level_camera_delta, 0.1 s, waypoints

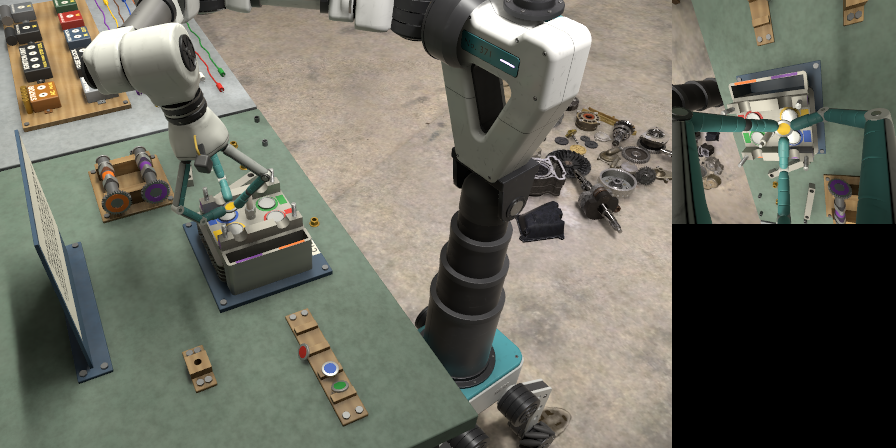R -160 665 744, 22 98 4, -95 20 24, 18, tips 0 -15 166, 15 8 167, -14 8 167. Camera 777, 0 68 74, 100 0 0

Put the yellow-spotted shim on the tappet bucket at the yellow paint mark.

R499528503500497499485t500503499i494497497m506497497
